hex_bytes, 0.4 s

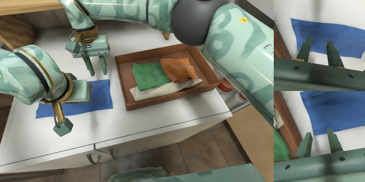R -140 361 290, 5 96 -27, -99 2 -11, 35. L -175 356 172, -5 96 26, -100 -3 -7, 35. Base. Head -8 60. Camera 440, 0 87 50, 100 0 0

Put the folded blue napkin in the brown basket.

7C68388CF7F9804770AE47CA6299197F17B26F0AEB800800800800800
